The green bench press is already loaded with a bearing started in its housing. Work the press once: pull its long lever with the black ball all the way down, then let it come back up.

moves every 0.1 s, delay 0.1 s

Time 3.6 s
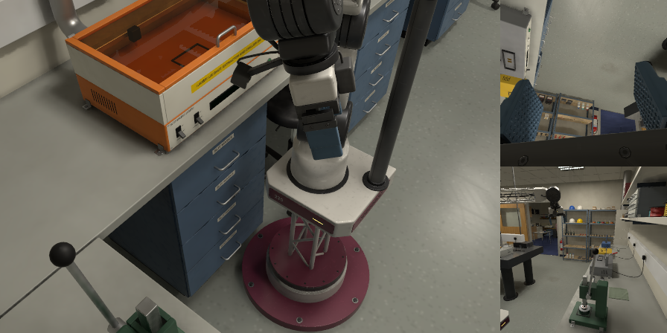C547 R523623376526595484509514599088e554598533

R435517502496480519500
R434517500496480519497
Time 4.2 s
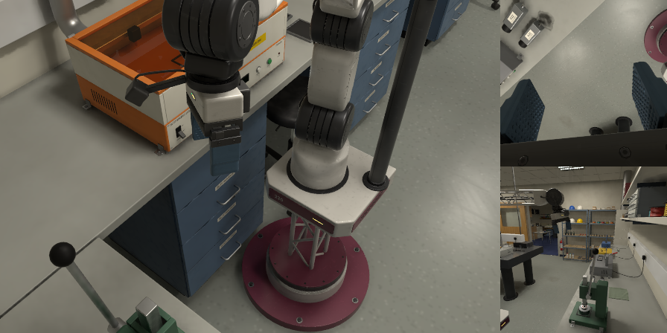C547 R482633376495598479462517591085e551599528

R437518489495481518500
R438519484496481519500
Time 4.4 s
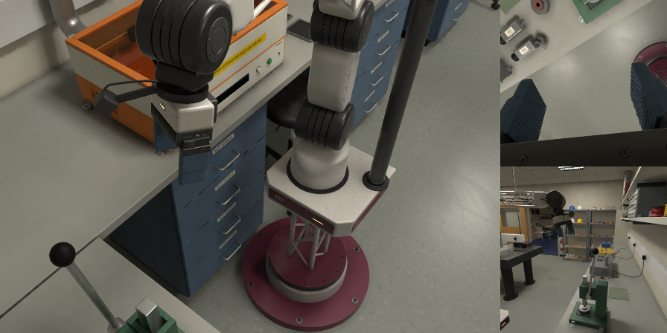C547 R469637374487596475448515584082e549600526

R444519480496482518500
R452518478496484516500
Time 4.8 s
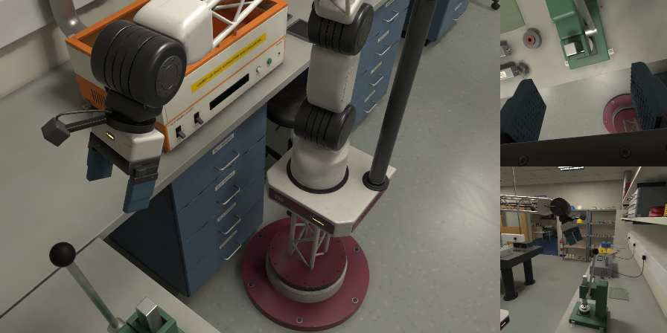C547 R448645366472590465427504568082e543601519

R485508485498493507497
R494503493499497503497
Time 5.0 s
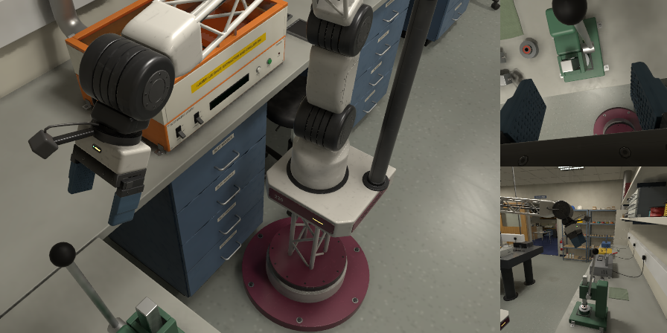C547 R443647363470587461422501563082e541602516

R499500498499500501497
hold
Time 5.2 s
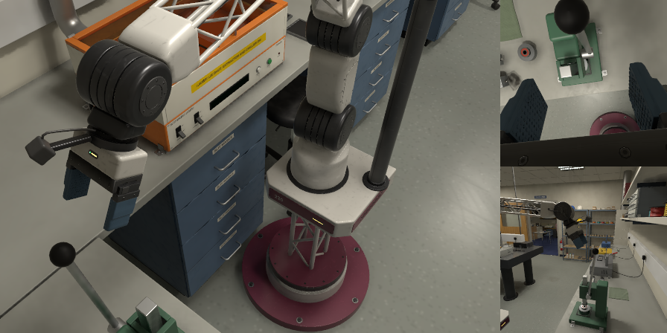C547 R442647362469586460421500562079e540603514

hold
hold
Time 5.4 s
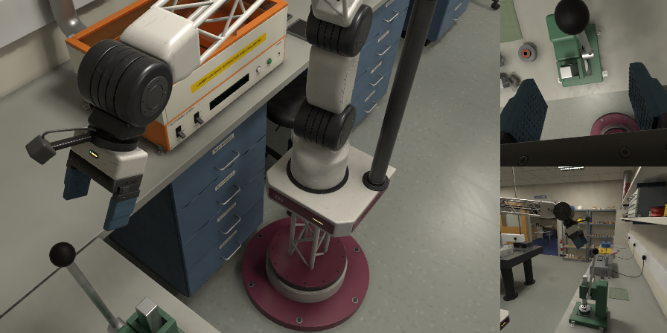C547 R442647362468586460422500562079e540603515

hold
R494506491500500500484
R487513481500500500481
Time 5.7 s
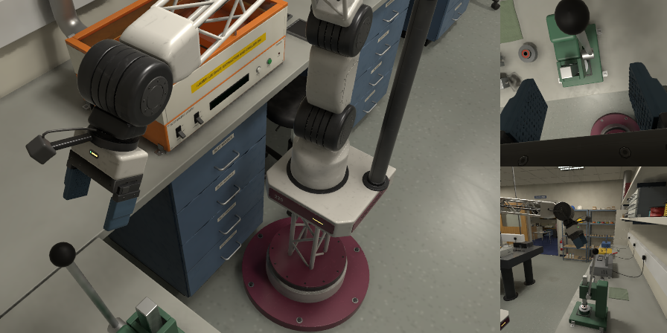C547 R442647361468586460422500562072e540603515

R481521473
R479522471500500500497
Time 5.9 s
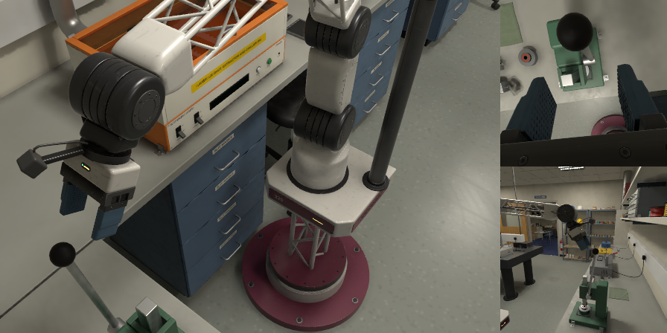C547 R439651356468586460422500562060e538604511

R480522473
R483518478
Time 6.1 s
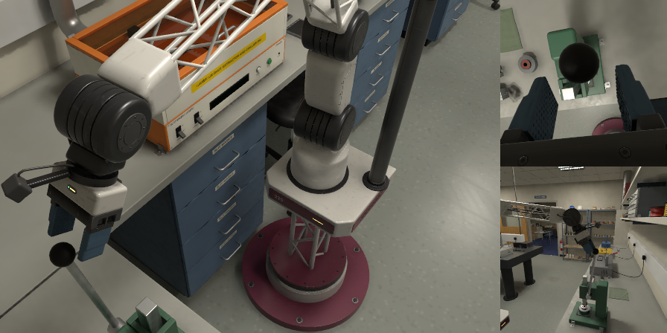C547 R434655350469586460422500562057e534605505

R487513484
R491509489
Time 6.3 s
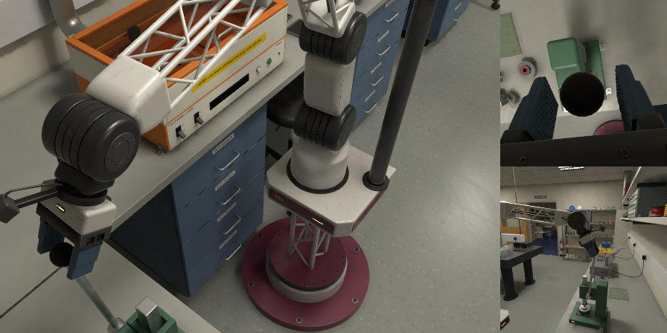C547 R431659346469586460422500562057e530607499

R496505494
hold
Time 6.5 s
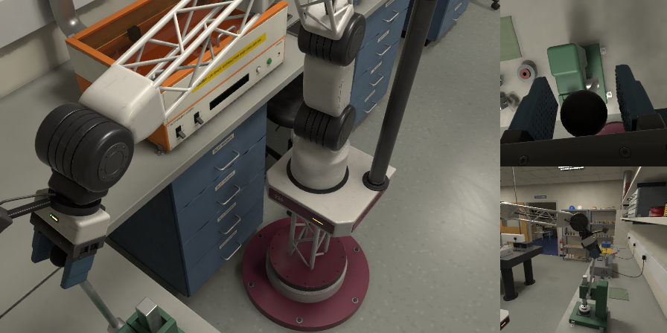C547 R429661344469586460422500562057e528608497

hold
R500500500500500500460
R500500500500500500460
R500500500500500500460
hold
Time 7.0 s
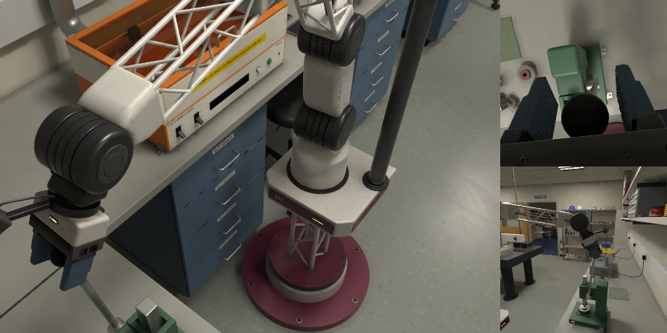C547 R429660344469586460422500562057e528609496

hold
R500500500500500500460
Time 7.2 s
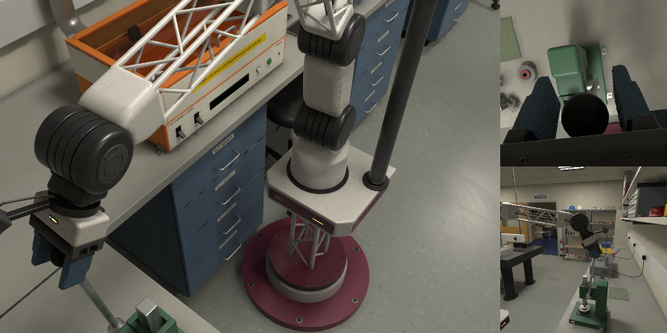C547 R429660344468586460422500562045e528609496

R500500500500500500464
hold
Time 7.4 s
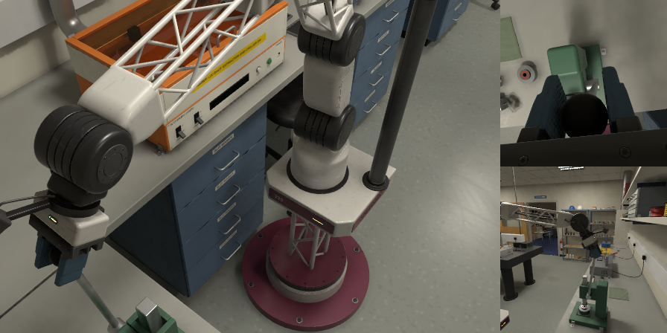C547 R429660344468586460422500562036e528609496

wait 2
R506500508
R513499517
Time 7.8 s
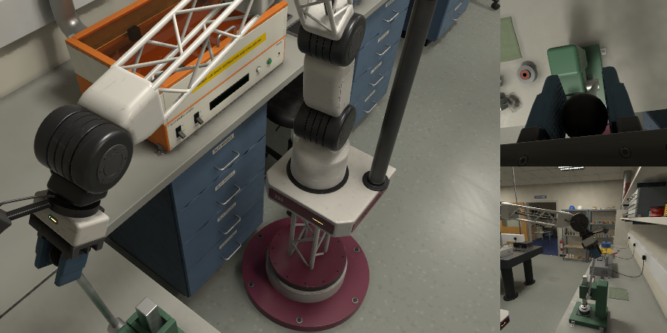C547 R429660344468586460422500562036e528609496

R521500527501500499500
R527502534
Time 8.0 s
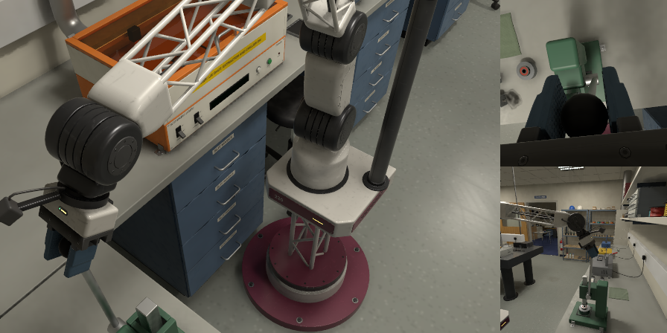C547 R433660348468586460422500562036e530607500

R532506540502500498500
R534510543
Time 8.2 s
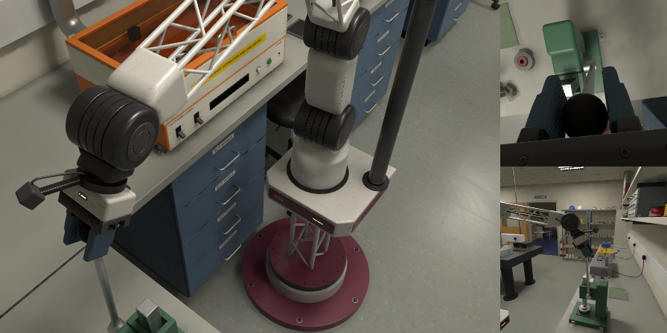C547 R439660356469587461422500562036e535605506

R534515544502500498500
R534520543502500499500
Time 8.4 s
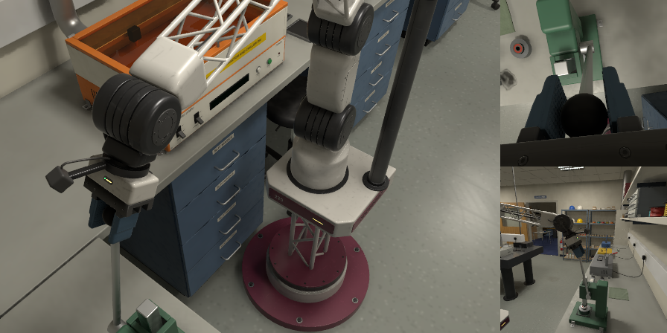C547 R446663365470587462422500562036e540603515

R533524542502500499500
R531528540502499499500
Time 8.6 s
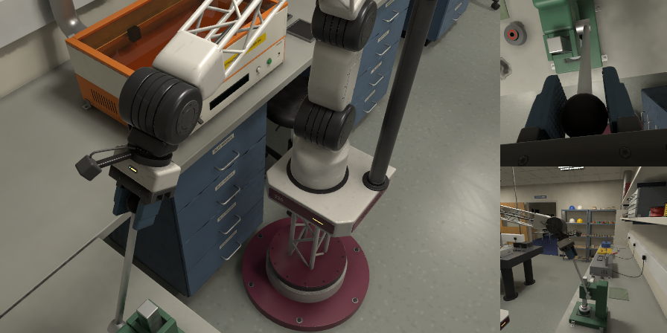C547 R453667374470588462422500562036e546602524

R529532538502500498500
R528536536502500498500
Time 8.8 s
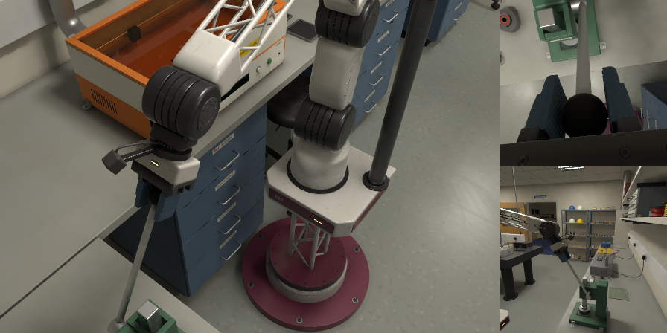C547 R459673382471588463422500562036e551601532

R526539532
R523541529502500499500
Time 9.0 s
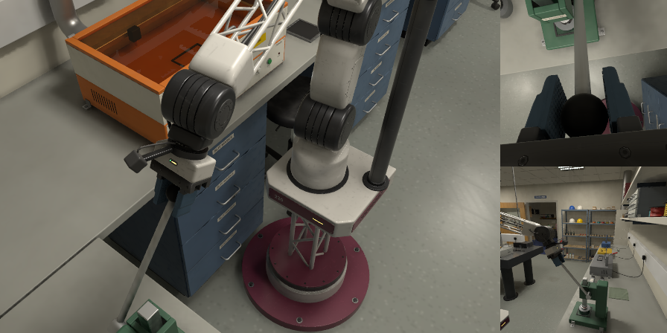C547 R465680389472589464422500562036e555601538

R519540525
R516539521
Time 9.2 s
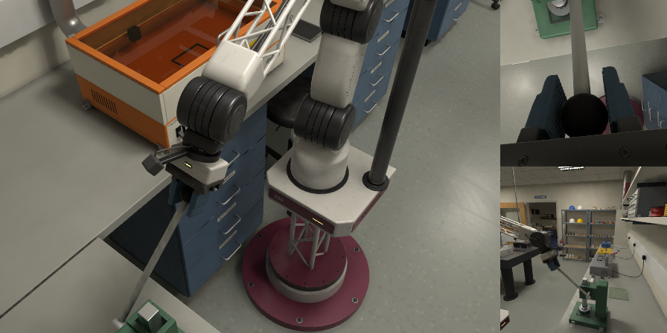C547 R470689395472589465422500562036e557602543

R513537517501500499500
R511536514
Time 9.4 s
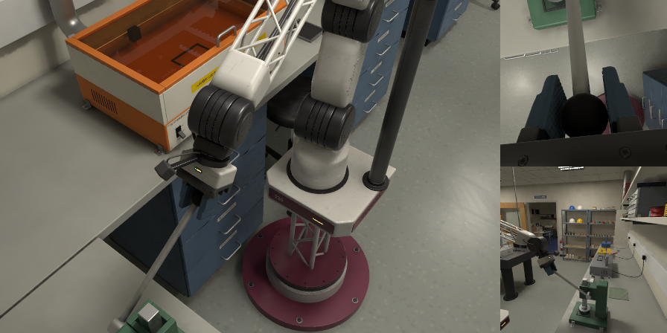C547 R473696399472590465422500562036e559603546

R510537512
R510541512
